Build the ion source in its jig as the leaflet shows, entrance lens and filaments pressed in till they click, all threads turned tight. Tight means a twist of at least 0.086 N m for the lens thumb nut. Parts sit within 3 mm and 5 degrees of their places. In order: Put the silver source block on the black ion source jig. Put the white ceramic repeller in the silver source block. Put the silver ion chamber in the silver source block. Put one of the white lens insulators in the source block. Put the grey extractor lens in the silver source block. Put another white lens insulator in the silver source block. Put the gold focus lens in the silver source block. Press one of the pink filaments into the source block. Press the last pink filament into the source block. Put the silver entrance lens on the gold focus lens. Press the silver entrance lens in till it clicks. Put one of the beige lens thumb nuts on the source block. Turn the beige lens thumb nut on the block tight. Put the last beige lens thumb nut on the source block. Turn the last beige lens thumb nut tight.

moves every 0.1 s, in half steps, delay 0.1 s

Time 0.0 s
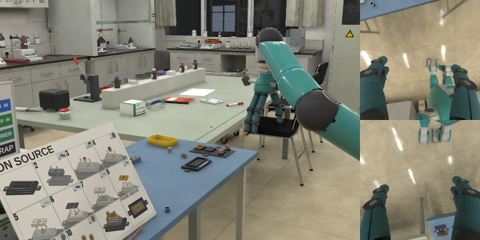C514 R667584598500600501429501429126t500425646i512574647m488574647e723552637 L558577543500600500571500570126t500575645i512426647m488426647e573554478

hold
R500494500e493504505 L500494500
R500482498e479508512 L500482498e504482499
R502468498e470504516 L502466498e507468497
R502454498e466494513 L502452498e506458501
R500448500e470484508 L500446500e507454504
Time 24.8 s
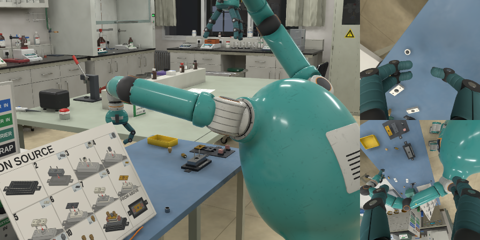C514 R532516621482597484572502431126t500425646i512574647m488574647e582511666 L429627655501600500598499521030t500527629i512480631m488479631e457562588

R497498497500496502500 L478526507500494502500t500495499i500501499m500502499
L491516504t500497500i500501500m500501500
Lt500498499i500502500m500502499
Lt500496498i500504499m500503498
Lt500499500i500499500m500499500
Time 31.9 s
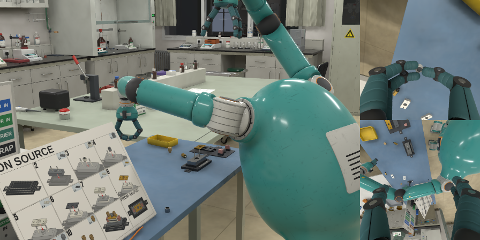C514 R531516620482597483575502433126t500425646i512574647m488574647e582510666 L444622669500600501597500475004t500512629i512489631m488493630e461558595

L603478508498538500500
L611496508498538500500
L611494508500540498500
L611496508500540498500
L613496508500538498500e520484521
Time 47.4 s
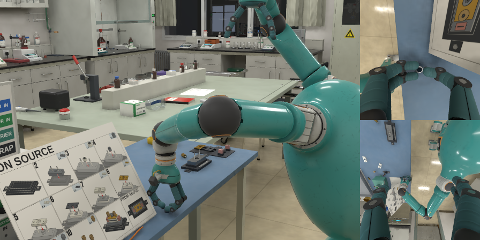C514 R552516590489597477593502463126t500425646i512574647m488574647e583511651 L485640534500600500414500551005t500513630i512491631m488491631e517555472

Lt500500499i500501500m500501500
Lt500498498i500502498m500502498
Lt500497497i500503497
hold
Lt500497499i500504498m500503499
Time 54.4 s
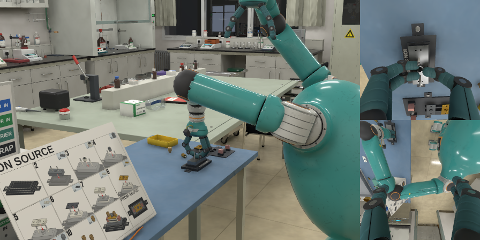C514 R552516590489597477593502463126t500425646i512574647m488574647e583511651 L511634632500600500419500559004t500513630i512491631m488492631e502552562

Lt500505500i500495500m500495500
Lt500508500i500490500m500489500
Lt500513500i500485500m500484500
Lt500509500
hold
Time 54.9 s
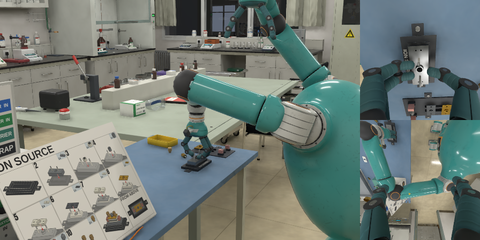C514 R552516590489597477593502463126t500425646i512574647m488574647e583511651 L511634632500600500420500559031t500526630i512477631m488478631e502552562

hold
hold
hold
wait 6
L500490500
L500472500
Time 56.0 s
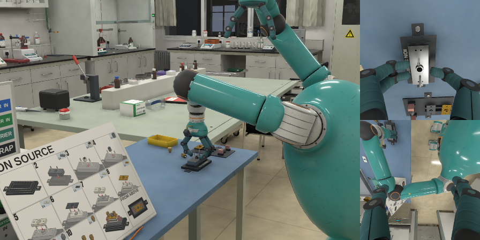C514 R552516590489597477593502463126t500425646i512574647m488574647e583511651 L511634632500600500419500559036t500527630i512474631m488474631e502552562

L500450500
L498434500
L498436500
L500448500
L500470500
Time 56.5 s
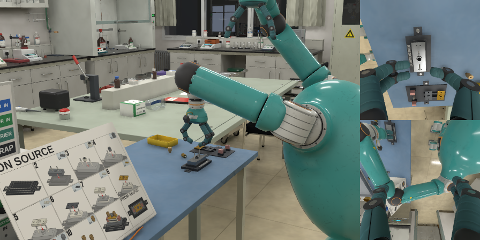C514 R552516590489597477593502463126t500425646i512574647m488574647e583511651 L511619632500600500420500559036t500527630i512474631m488474631e503545559

L500486500
hold
L500500500
hold
B500500497
B500500488
B500500476
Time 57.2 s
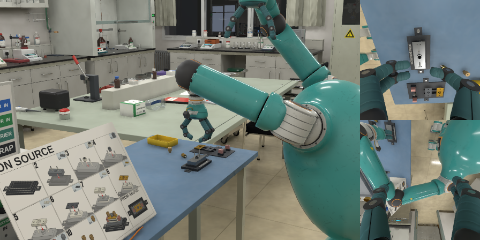C514 R552516591489597478593502463126t500425646i512574647m488574647e584511652 L511617633500600500420500560036t500527630i512474631m488474631e503544561

B500500464
B500500452
B500500443
B500500434
B500500429
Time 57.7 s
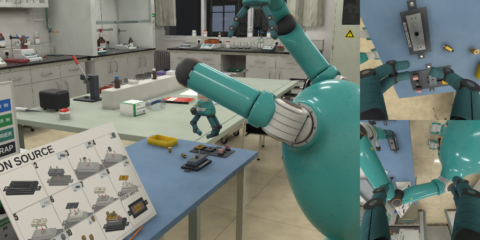C514 R556516602485597480585502448126t500425646i512574647m488574647e600511657 L524617650500600500431500572036t500527630i512474631m488474631e504544583

B500500425
B500499423
B500499422
B500500425
B500500429
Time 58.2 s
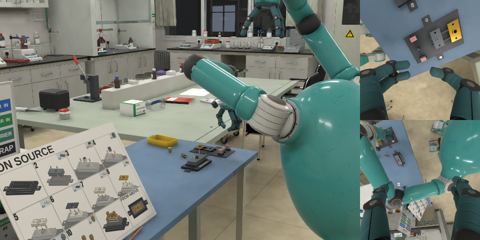C514 R569516619480597485567502426126t500425646i512574647m488574647e626511660 L551617675500600500454500589036t500527630i512474631m488474631e513544615

B500500436
B500500445
B500500455
B500500466
B500500479
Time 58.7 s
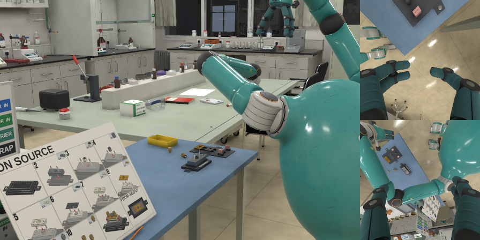C514 R580516628477597489551502414126t500425646i512574647m488574647e642511657 L573617686500600500472500596036t500527630i512474631m488474631e523544633

B500500491
hold
hold
L483502492500498500500
L465502484500496500500
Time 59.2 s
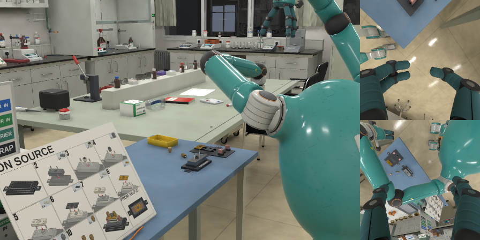C514 R582516630477597490548502412126t500425646i512574647m488574647e645511656 L577617688500600500476500597036t500527630i512474631m488474631e524544636

L442504475500492500500
L425504467500490500500
L412506463500490500500
L406506459498488500500
L403506456498486500500e432496434
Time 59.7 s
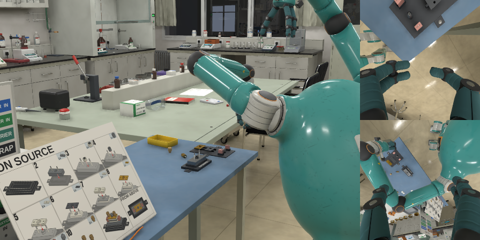C514 R582516630477597490548502412126t500425646i512574647m488574647e645511656 L559618680500600501468499595036t500527630i512474631m488474631e508544624

L401504456500486502500
L401504458500488502500
L403506458498488500500
L403508456498488500500
L401506456500488502500
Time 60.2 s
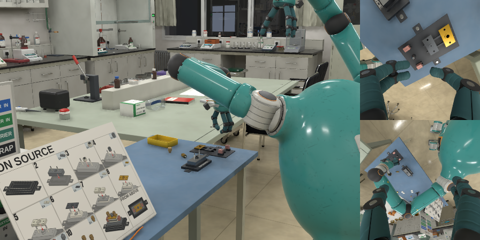C514 R582516630477597490548502412126t500425646i512574647m488574647e645511656 L533620668500600500457500590036t500527630i512474631m488474631e492545605

L401506456500488502500e463506424
L401506456500486500500e469506426
L403504458500486500500
L401506458500488502500
L401506458498488502500
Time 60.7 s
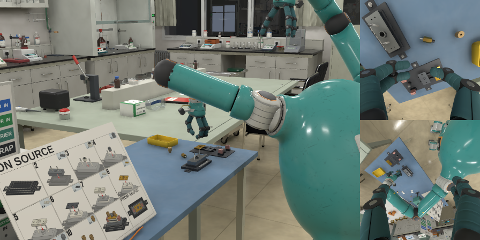C514 R582516630477597490548502412126t500425646i512574647m488574647e645511656 L506621657500600501446500584036t500527630i512474631m488474631e483548585

L401506458498488500500
L401506456500486500500
L401506456500486502500
L403504458500488502500
L403506458500488502500
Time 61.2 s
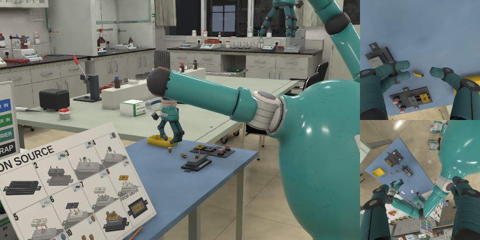C514 R582516630477597490548502412126t500425646i512574647m488574647e645511656 L480623645500600500437500577036t500527630i512474631m488474631e481552570

L403506456500488500500
L401506456500488500500
L403506456500486502500
L403506456500486502500e502498492
L403506458500488502500
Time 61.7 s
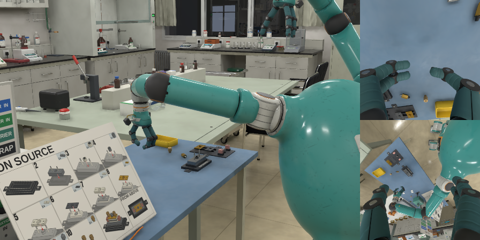C514 R582516630477597490548502412126t500425646i512574647m488574647e645511656 L453624633500600500428500569036t500527630i512474631m488474631e480554565

L402504460500488502500
L401508456500486502500
L405508457500488502500
L414512461500490502500
L431516471500490500500
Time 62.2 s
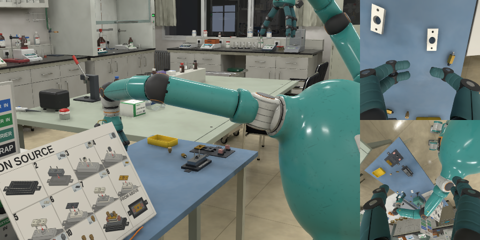C514 R582516630477597490548502412126t500425646i512574647m488574647e645511656 L428626622500600500421500561036t500527630i512474631m488474631e479557571

L453522482
L477526491500496502500
L493518496
hold
L500500500
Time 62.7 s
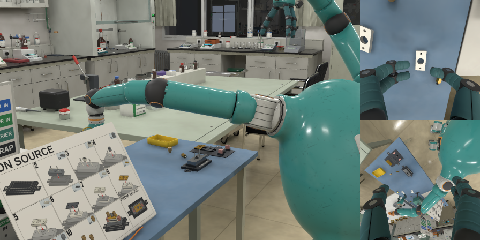C514 R582516630477597490548502412126t500425646i512574647m488574647e645511656 L419631619500600500418500557036t500527630i512474631m488474631e479560576

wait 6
L500500502
hold
hold
hold
L500512500
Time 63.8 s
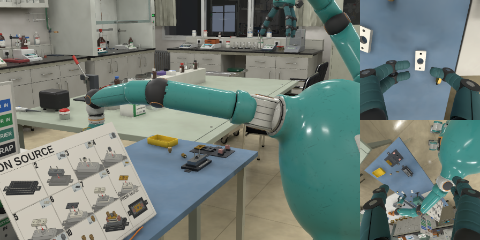C514 R582516630477597490548502412126t500425646i512574647m488574647e645511656 L419631619500600500418500557036t500527630i512474631m488474631e479560576

L500526502
L499534504
L500534502
L498528500
L498520500
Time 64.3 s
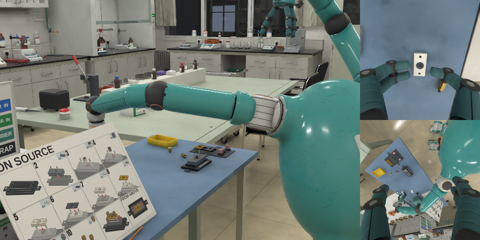C514 R582516630477597490548502412126t500425646i512574647m488574647e645511656 L419639619500600500418500557036t500527630i512474631m488474631e479564578

L500514500
L500512500
L500508500
hold
hold
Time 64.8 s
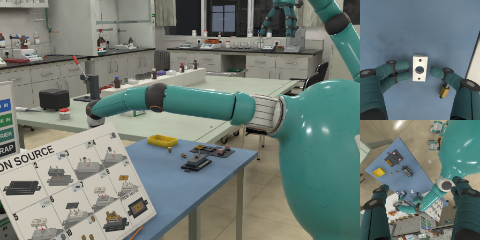C514 R582516630477597490548502412126t500425646i512574647m488574647e645511656 L419642619500600500418500557036t500527630i512474631m488474631e479565578

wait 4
Lt500493500i500505500m500505500
hold
Li500505500m500505500
Li500505500m500505500
Li500505500m500505500
Lt500499500i500505500m500505500
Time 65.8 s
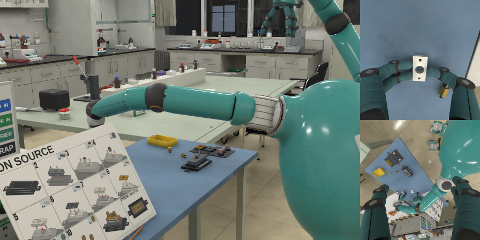C514 R582516630477597490548502412126t500425646i512574647m488574647e645511656 L419642619500600500418500557023t500520630i512480631m488480631e479565578

Lt500502500i500501500m500501500
Lt500500499i500501499m500501499
Lt500498498i500502498
Lm500501499
Lt500496499i500503499m500503499
hold
Li500502500
hold
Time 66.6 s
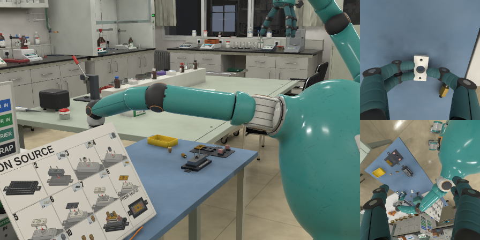C514 R582516630477597490548502412126t500425646i512574647m488574647e645511656 L419641619500600500418500557020t500520629i512483630m488483630e479565578

hold
L500484500
L500462500
L500436500t500496498i500503499m500503499
L506420501500498500500
L530418504
L558428508500498500500t500495497i500505498m500505498
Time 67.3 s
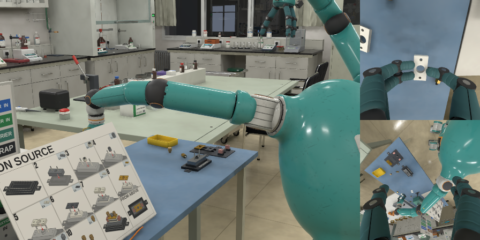C514 R582516630477597490548502412126t500425646i512574647m488574647e645511656 L420627620500600500418500557020t500520629i512483631m488483630e479558573

L583452512500498500500
L599478515500498498500
L607494517500498498500
L609500517500496498500
L609500517
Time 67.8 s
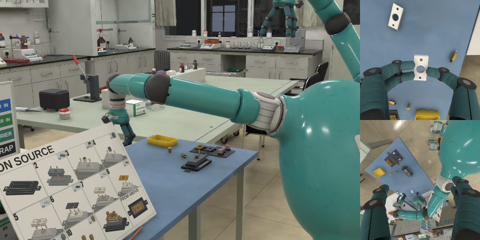C514 R582516630477597490548502412126t500425646i512574647m488574647e645511656 L444618623499600500417499555020t500520629i512483631m488483630e481555557

L609500517498498498500
L609502515498498498500
L609502515
L609500515500498498500
L609500517
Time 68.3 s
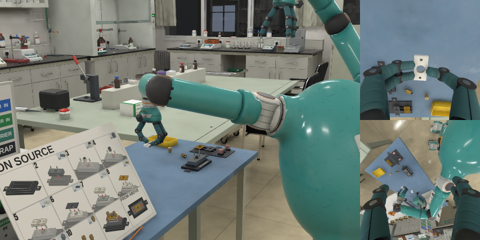C514 R582516630477597490548502412126t500425646i512574647m488574647e645511656 L473618627499600500415499553020t500520629i512483631m488483630e482554553

L607502517500498498500
L607502517501496496500
L603504514e501490535
L597506515498498498500e499484543
L575512512e500486539
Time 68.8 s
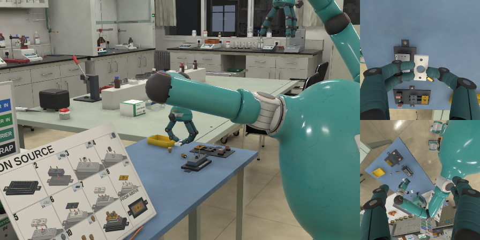C514 R582516630477597490548502412126t500425646i512574647m488574647e645511656 L501619631500600500414500551020t500520629i512483631m488483630e481552561

L554524508e500492531
L528526504
L510522500
L502514498
hold
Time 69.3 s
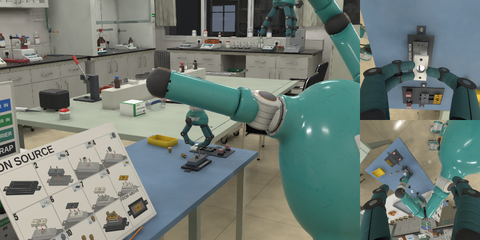C514 R582516630477597490548502412126t500425646i512574647m488574647e645511656 L511624633500600499414500551020t500520629i512483631m488483630e481551566

hold
hold
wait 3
L500510498498500500500
L501518496496500499500
L500518498
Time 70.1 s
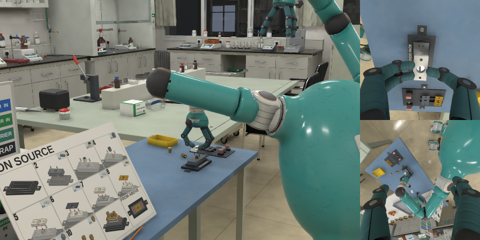C514 R582516630477597490548502412126t500425646i512574647m488574647e645511656 L511626632500600498414501551020t500520629i512483631m488483630e481551567

L500510500
L500504500
L500502500
hold
hold
hold
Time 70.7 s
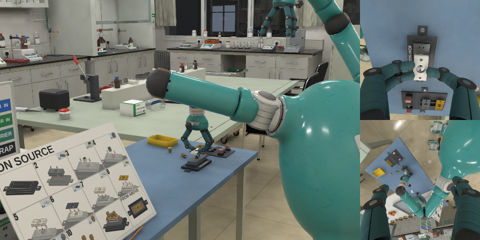C514 R582516630477597490548502412126t500425646i512574647m488574647e645511656 L511628632501600498414502551020t500520629i512483631m488483630e481552567

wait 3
L500502500
hold
L500504500
L500504500
L500504500
L500500500
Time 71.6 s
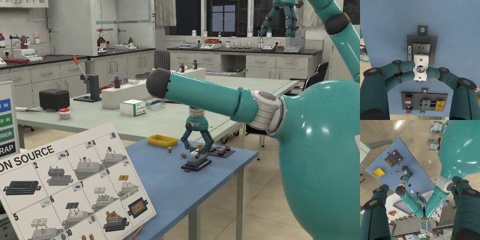C514 R582516630477597490548502412126t500425646i512574647m488574647e645511656 L511629632501600498414502551020t500520629i512483631m488483630e481552568

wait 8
L500502500
hold
L500506500
L500500500
hold
hold
hold
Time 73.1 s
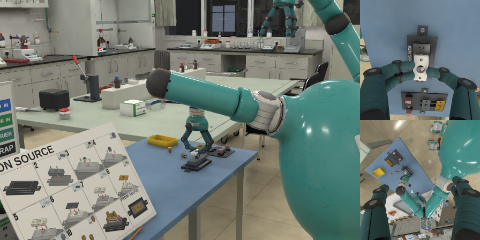C514 R582516630477597490548502412126t500425646i512574647m488574647e645511656 L511629632501600498414502551020t500520629i512483631m488483630e481552568

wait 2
L500500500498500498500
hold
L500502500500500498500
L500502500500500498500
L500500500500500500500
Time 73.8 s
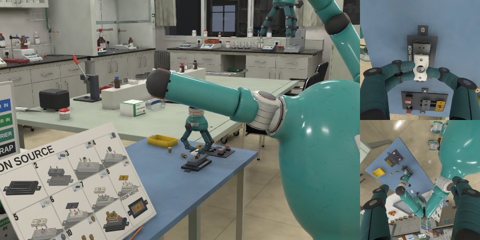C514 R582516630477597490548502412126t500425646i512574647m488574647e645511656 L511629632502600498414503551020t500520629i512483631m488483630e481552567

hold
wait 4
L502498500
L502494500
hold
hold
